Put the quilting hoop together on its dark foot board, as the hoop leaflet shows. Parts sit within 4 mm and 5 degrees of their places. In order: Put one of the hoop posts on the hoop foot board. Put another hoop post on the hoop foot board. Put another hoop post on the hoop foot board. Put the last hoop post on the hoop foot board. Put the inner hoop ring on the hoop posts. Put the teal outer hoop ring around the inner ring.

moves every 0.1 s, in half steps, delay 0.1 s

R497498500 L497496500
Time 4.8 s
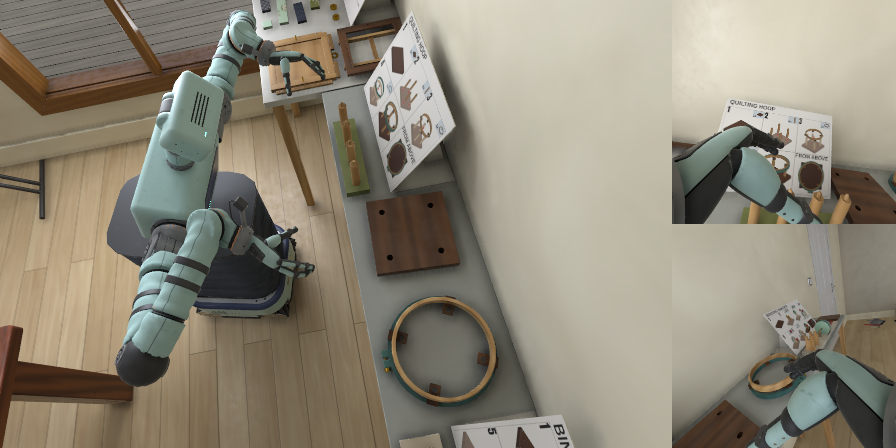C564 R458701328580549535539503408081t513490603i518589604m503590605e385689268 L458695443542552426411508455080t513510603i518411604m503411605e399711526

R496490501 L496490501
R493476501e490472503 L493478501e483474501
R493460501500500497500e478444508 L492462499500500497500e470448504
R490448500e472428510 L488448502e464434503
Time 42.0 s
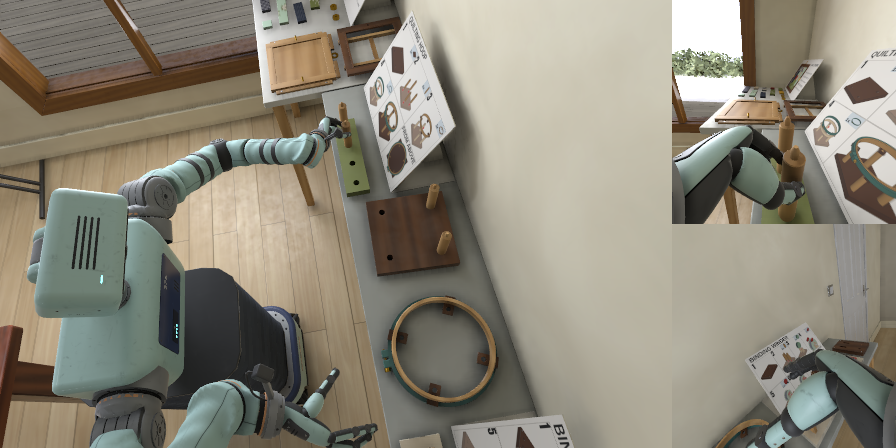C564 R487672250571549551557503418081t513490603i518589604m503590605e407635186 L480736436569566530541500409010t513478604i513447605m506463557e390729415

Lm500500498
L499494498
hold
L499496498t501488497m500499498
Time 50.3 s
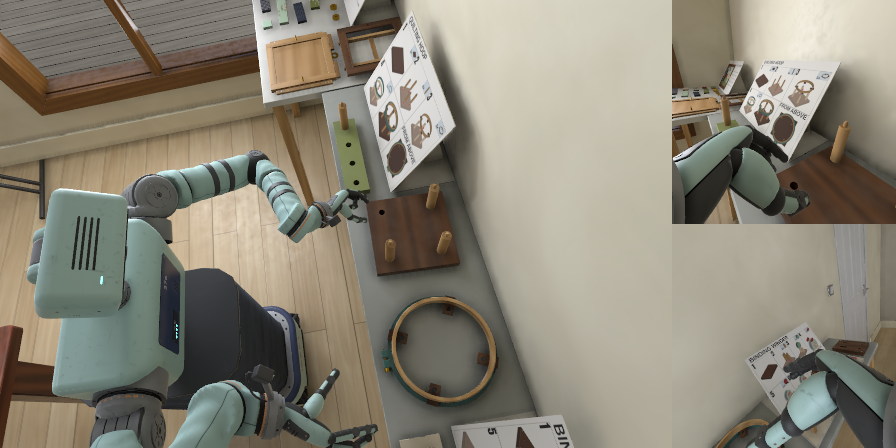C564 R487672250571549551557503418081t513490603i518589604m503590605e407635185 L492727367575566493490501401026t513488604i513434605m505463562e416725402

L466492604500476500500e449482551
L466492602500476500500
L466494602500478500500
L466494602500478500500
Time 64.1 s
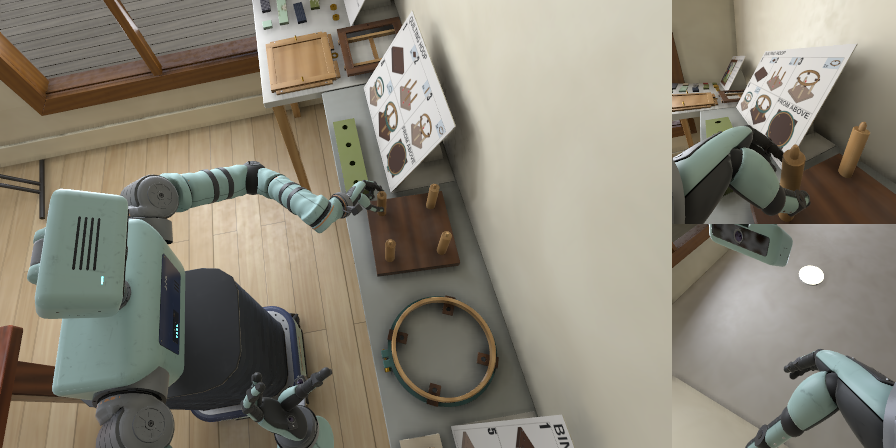C564 R474631253554430546431432477081t513490603i518589604m503590605e433692175 L504736375576565495494500400026t513488604i513434605m505463562e414733397

R628520438576482575500e545504533
R623546458567486577500e542498533
R611570478560488578500e539496533
R593584494551490577500e534492529
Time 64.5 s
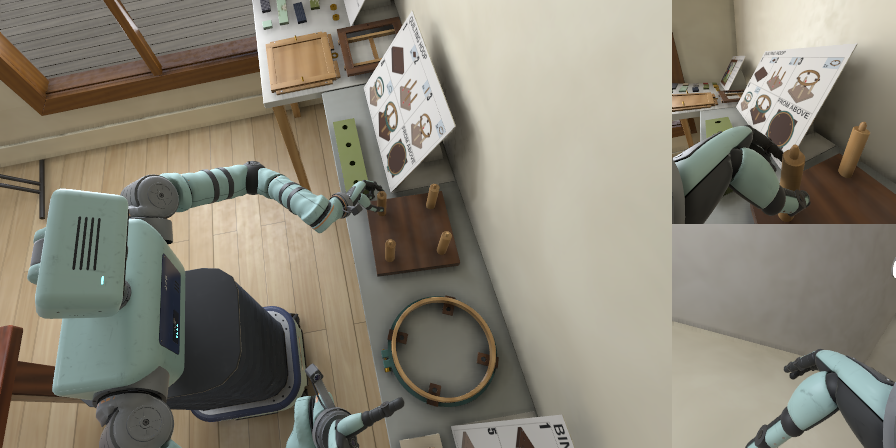C564 R504636240585453523481431430081t513490603i518589604m503590605e441693182 L504736375576565495494500400026t513488604i513434605m505463562e414733397

R573594511546490576500e532490531
R553596521538492572500e529488530
R534592529531494567500e527486530
R518588535526494564500e524486527
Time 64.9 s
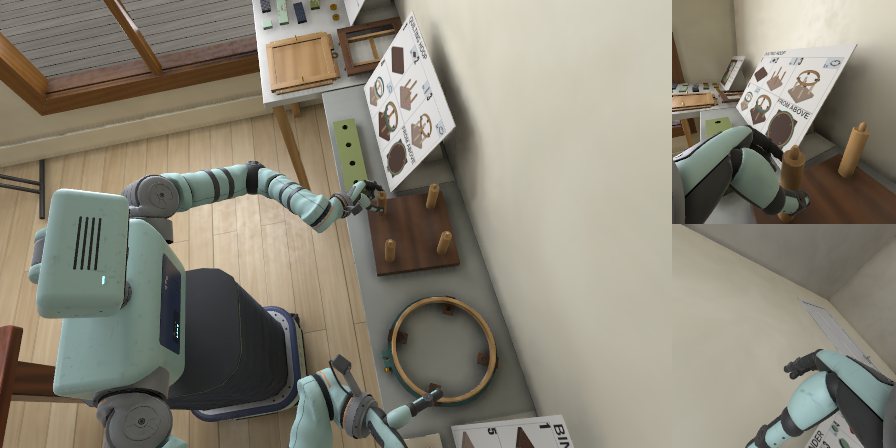C564 R522658242597499522520459411081t513490603i518589604m503590605e448691189 L504735375576565495494500400026t513488604i513434605m505463562e414733397

R503580536519494559500e520488522
R495568535516494552500e518490522
R489556532512494544500e515490519
R484544528509496537500e513492516
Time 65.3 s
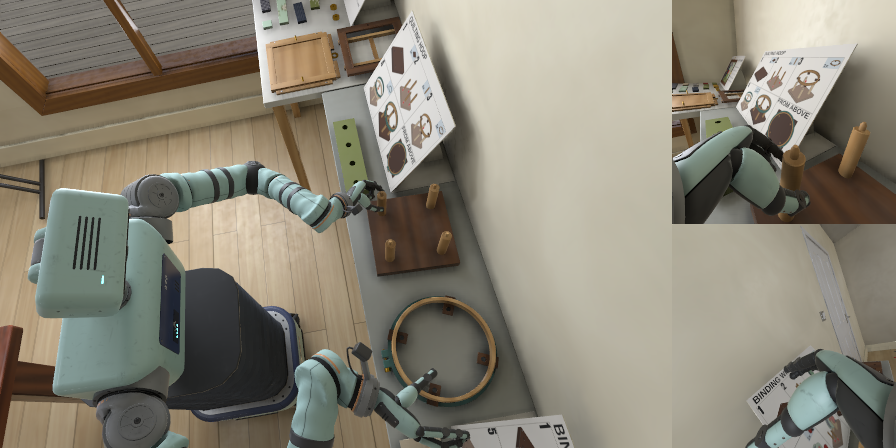C564 R524678250588537529536486408081t513490603i518589604m503590605e452688194 L504736375576565495494500400026t513488604i513434605m505463562e414733397

R485534523505496529500e510494512
R487520516503496520500
R490512510503498513500
R494502505
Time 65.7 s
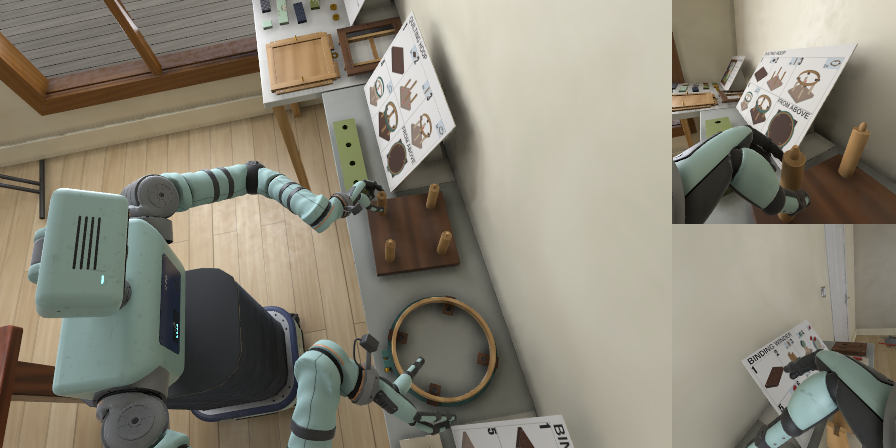C564 R521687256577554534541498409081t513490603i518589604m503590605e454686196 L504736375576565495494500400026t513488604i513434605m505463562e414733397

hold
R497496500500500500500
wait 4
R496494498
hold
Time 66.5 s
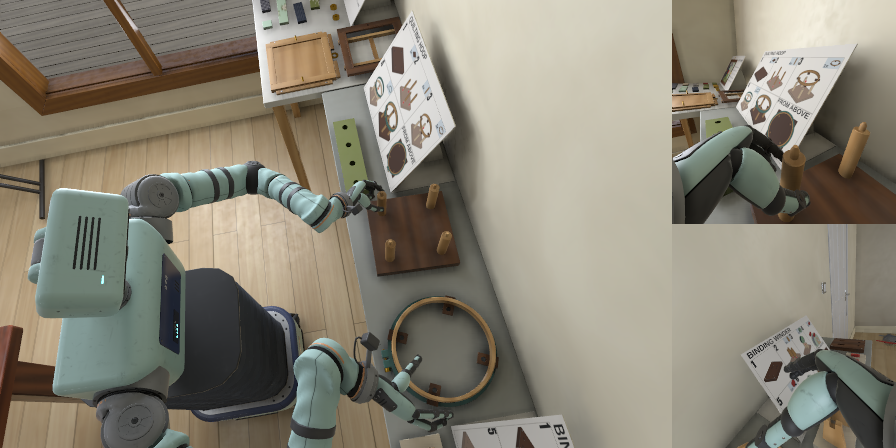C564 R520688256575556534541500409081t513490603i518589604m503590605e454686197 L504736375576565495494500400026t513488604i513434605m505463562e414733397

hold
hold
R496504501500504500500t500505501i500495501m500494500 L478480502
R494514502501508502500t500511501i500489501m500489500 L458462503500502500500
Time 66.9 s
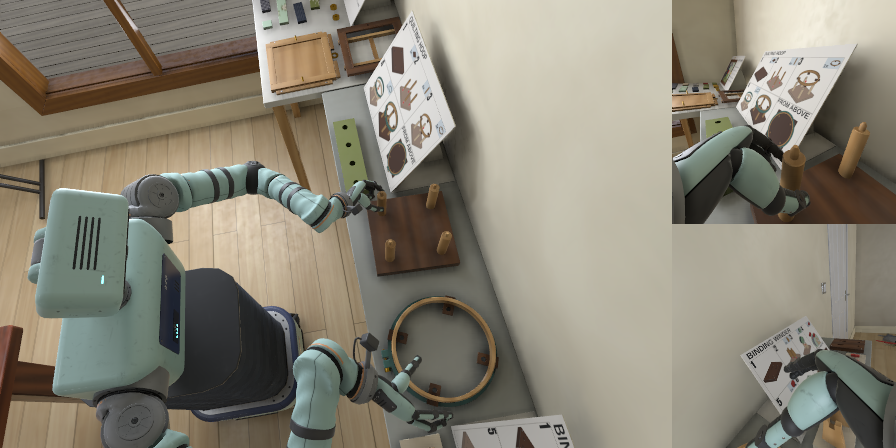C564 R520688256576556534541500409081t513490603i518589604m503590605e454686196 L503735375576565495494500400026t513488604i513434605m505463562e414733397

R491524502503510503500i500488501m500488500e508522514 L443442497497510500500
R490532503503514503500t500513500i500488500m500488500e511530520 L438430483496518501500t500497500i500503500
R490540503504518502500t500512500i500489500m500488500 L468436454495522504500t500495500i500505500
R491546502505520503500t500512500i500489500m500488500 L507450425495524504500t500495500i500505500
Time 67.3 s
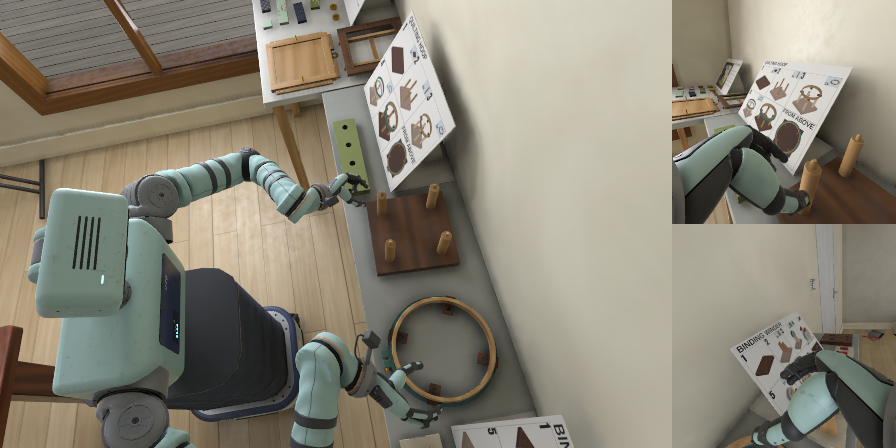C564 R519695256578557528532503405060t513503604i518575606m504576605e456689199 L492723372575565487484498401025t513487604i513435606m505463562e411728404

R492550499504520505500t500513500i500489500m500488500 L537472412495522504500t500498500i500502500
R490550500504520505500t500504500i500499500m500499500 L555486409495518504500t500494499i501506499m500500499
R490552503505520503500t501512498i500493499m500497499 L559492411496516501500t500501500i500502500m500500501
R490554503505520503500t500501500i500496500m500496500 L559492411496516501500t500496499i500506499m500500499
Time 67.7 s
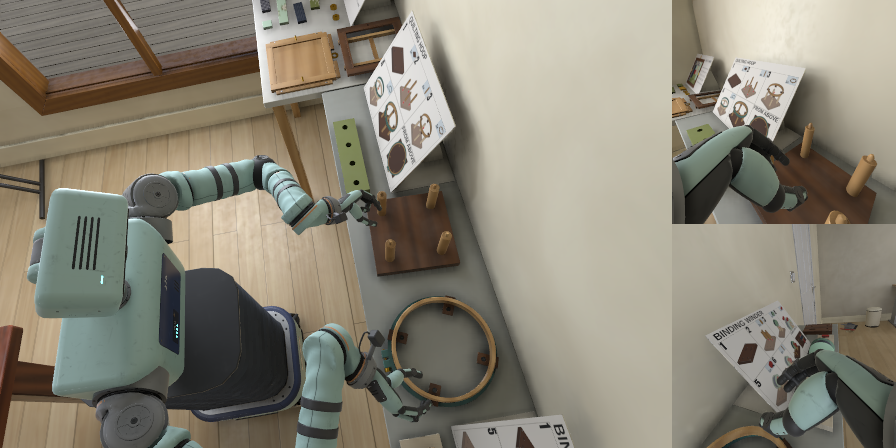C564 R517707256579558518517507402038t513514605i518565606m504566605e458690202 L502718353570567474470494405017t513482604i513440605m505463562e423724395

R490552503504520505500t500503500m500495500 L559492414496516501500t500500501i500498500m500500501
R493550503504520505500i500499500m500499500 L561494413494516499500i500498500
R495550504504520505500t501512498i500492498m500497499 L561494413494516499500
R497548503505520503500t499500500i500500499m500499500 L561494413497516500500e530484419
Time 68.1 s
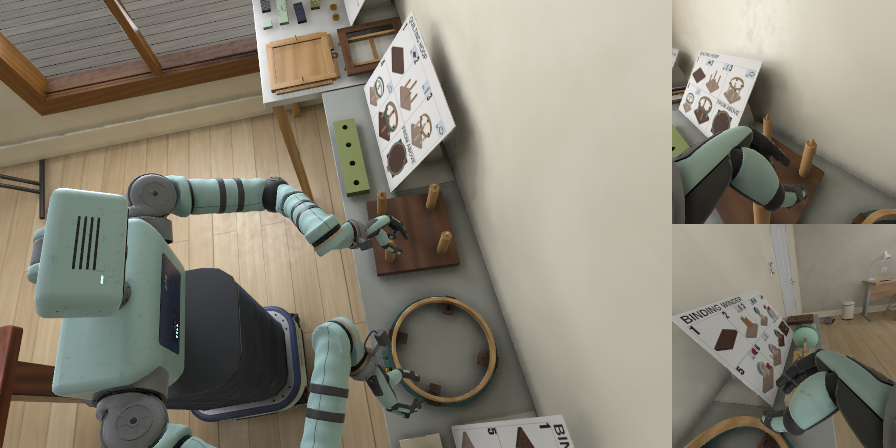C564 R516719256580560507501510401031t513518604i518560605m504562605e460692207 L516717333565567464459491409017t513482605i513440605m505463562e433724377

R498544504505520503500t500499500i500501500 L562498414497516500500e527480422
R501542504504520505500 L566506419494518499500e520480420
R504540505504518505500 L569524432494518499500
R504536505505518503500 L569544445494518499500
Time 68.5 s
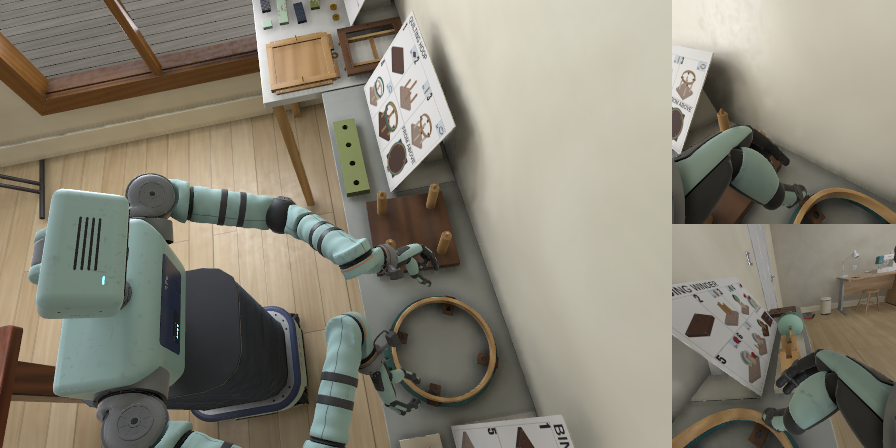C564 R517730257578562497485513402029t513519604i518560605m504561605e462696213 L531719315559566454448488416017t513482605i513440605m505463563e440720359

R504532505504518502500 L565566466494520502500
R507526505503516503500 L558576486496518501500
R504518505503512503500 L544568501494512499500
R501508502501506502500 L526550507496508498500
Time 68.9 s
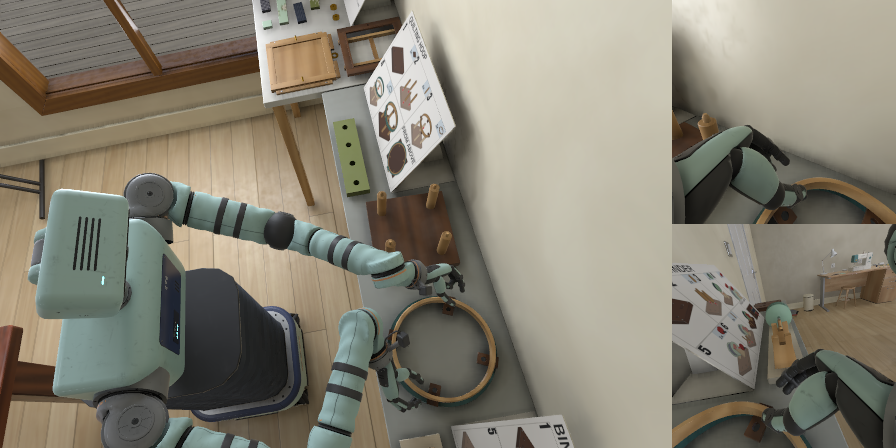C564 R519738257575565488472516405029t513519604i518560605m504561605e462701219 L546734308551566444437484424017t513482605i513439605m505463563e441716347

R498500501500502500500 L509526505499504498500
hold
R497496503
hold
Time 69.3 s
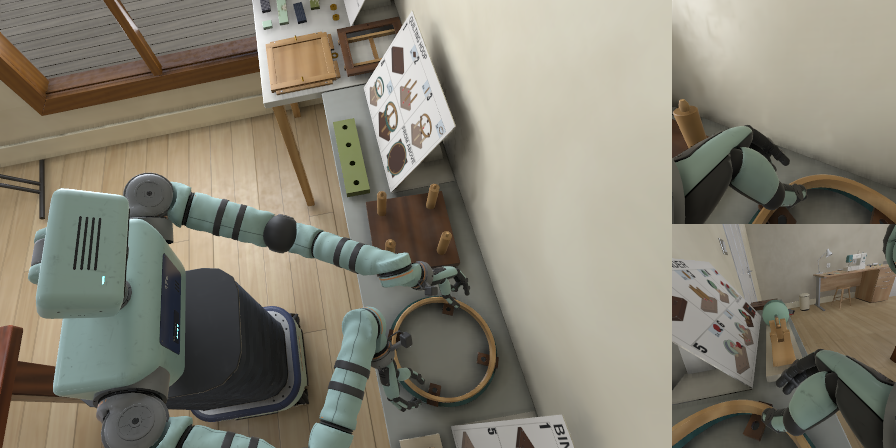C564 R519739257575565487470516406029t513519604i518560605m504561605e463702220 L548739308549565442435484426017t513482605i513439605m505463563e442714344

hold
hold
L495496504
L494496505
R497494503
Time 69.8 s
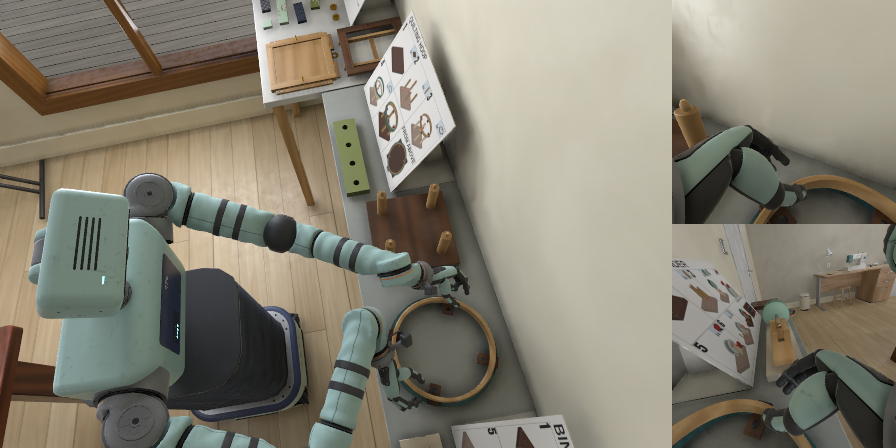C564 R519739257575565487470516406029t513519604i518560605m504561605e463702221 L548739309550565442435484426017t513482605i513439605m505463563e442714344

hold
R498496501
hold
R500502500 L498502501
R506516495502502499500 L505516496
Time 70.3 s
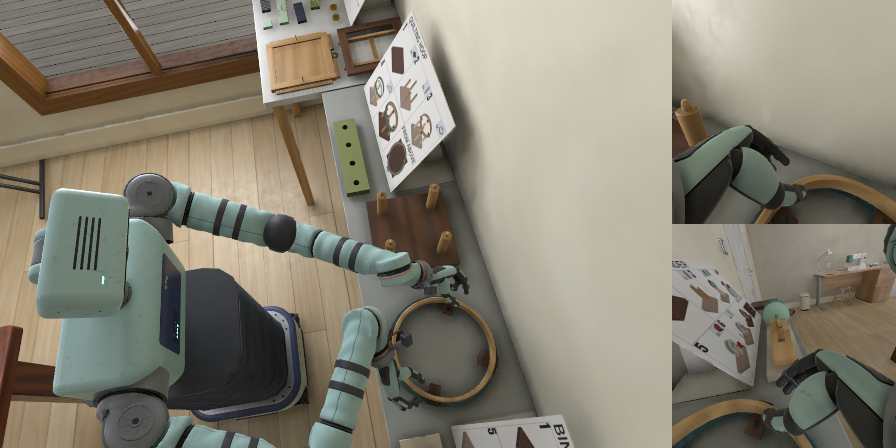C564 R519739257575565487471516406029t513519604i518560605m504561605e463702221 L548739309550565442435484426017t513482605i513439605m505463563e441715344

R511530494 L507528492
R509534495 L505534493500502500500
R505530496 L502532496
R500526500 L496526498
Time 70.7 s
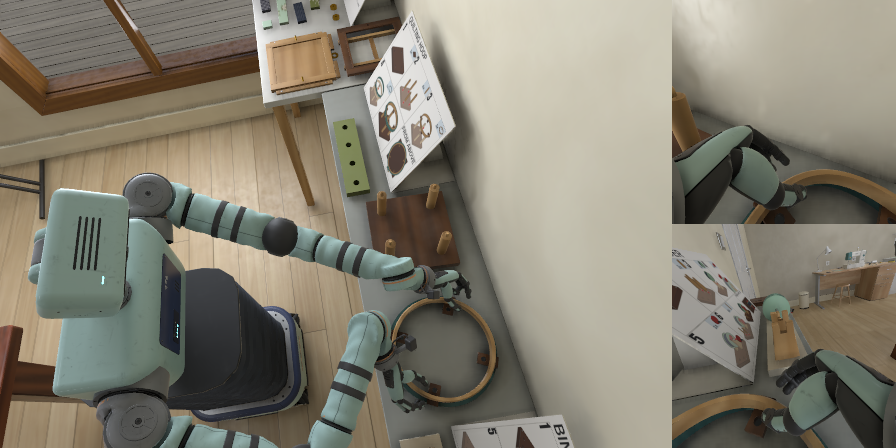C564 R521745256575565487470517406029t513519604i518560605m504561605e461709222 L550745308549565442434484426017t513482605i513439605m505463563e442711340

R497518503 L493518503
R496508501
hold
hold
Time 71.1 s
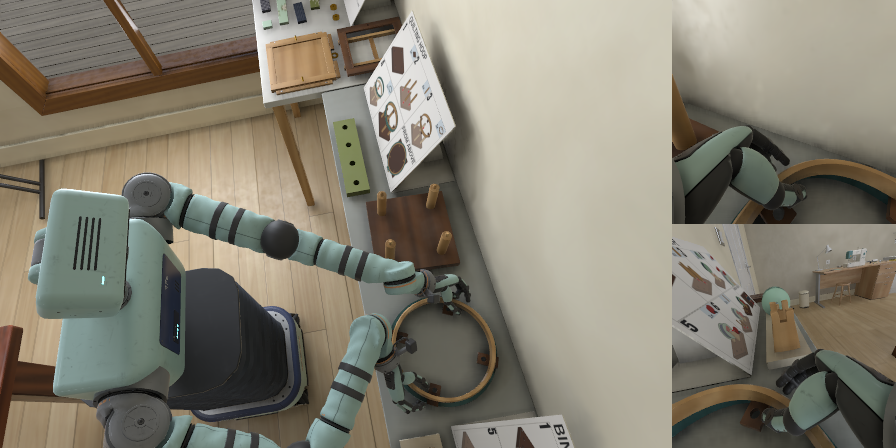C564 R522750256575565487470516406029t513519604i518560605m504561605e459714222 L551750307549565442434484427017t513482605i513439605m505463563e443707337

Rt500504500i500496500m500495500 Lt500493499i500504500
hold
Ri500496500m500495500 Lt500494500i500504500
Rt500503500i500496500m500495500 Lt500496500i500504500
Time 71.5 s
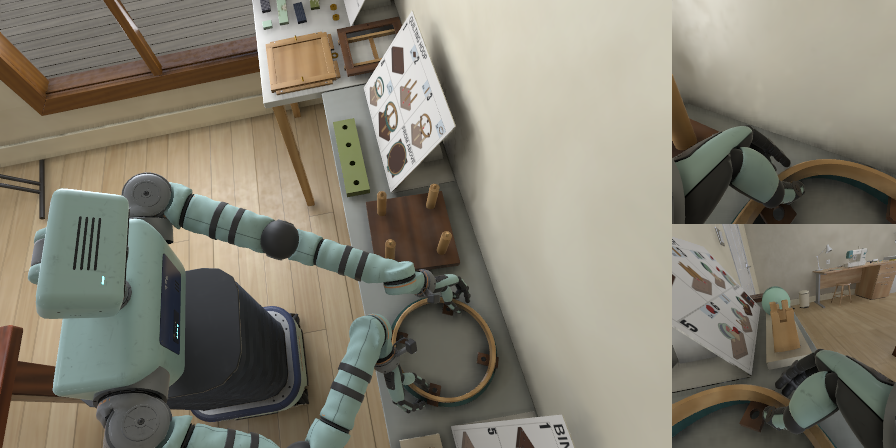C564 R522750256575565487470517406023t513522604i518557605m504557605e459714222 L551750307549565442434484426011t513476604i513442605m505463563e443707337

Rt500503500i500496500m500495500 Lt500497500i500504500
Rt500503500i500496500m500495500 Lt500496500i500504500
R497496503t500503500i500496500m500495500 Lt500496500i500505500
Rt499503500i500496500m500495500 Lt499496500i500505500
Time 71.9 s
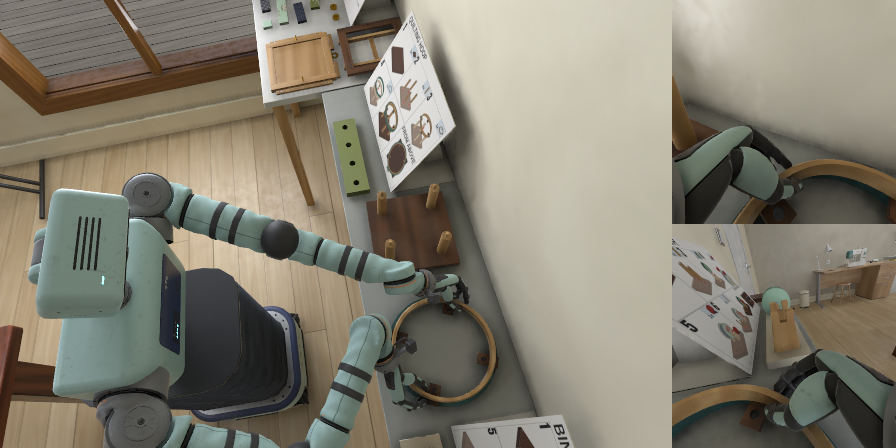C564 R522750256575565487470517406015t513525604i518553605m504551605e459714222 L551750307549565442434484426005t513473604i513447605m505463563e443707337

Rt499503500i500496500m500495500 Lt499496500i500505500
Rt500504500i500496500m500495500 Lt500495500i501505500
Rt500504500i500496500 Lt500495500i501505500
Rt500499500i500495500m500500499 Lt501495498i501505498m500500499
